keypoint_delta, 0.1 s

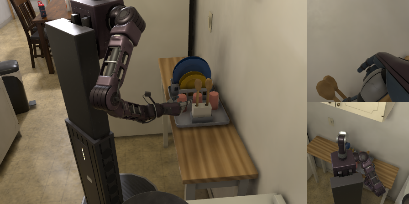R 108 674 1063, 66 1 75, 75 -13 -65, 40, tips 13 3 104, 13 75 105, 6 37 62, -9 34 56, -18 33 50. Base. Camera 871, -2 54 84, 100 4 0

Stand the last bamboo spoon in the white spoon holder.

done
